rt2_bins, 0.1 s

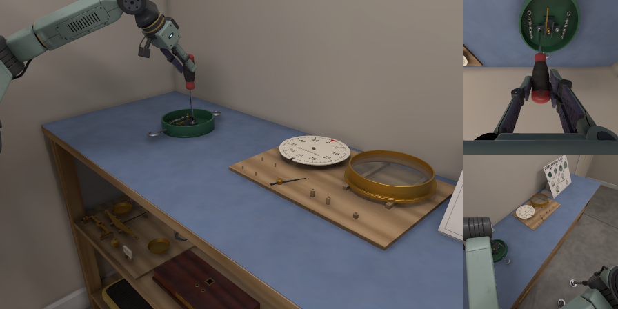R 807 191 205, 62 7 -78, -8 100 3, 32. Base. Camera 201 -767 444, 56 71 -42, 77 -63 -3

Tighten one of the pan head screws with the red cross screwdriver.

0 129 128 128 126 141 129 194 128 128 128
